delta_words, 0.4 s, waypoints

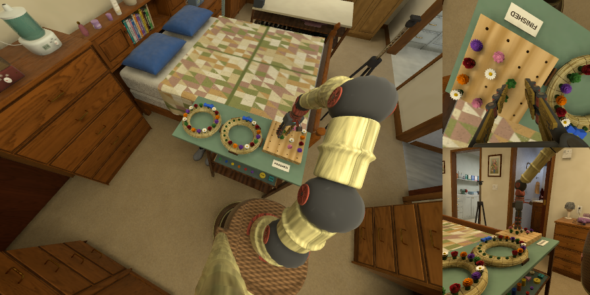R 397 813 507, -1 100 -1, -99 -1 -12, 42. Base. Camera 1717, 0 90 45, 100 0 0

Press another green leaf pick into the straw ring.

R right 15 down 12 away 3 tipaway 0 B500500500
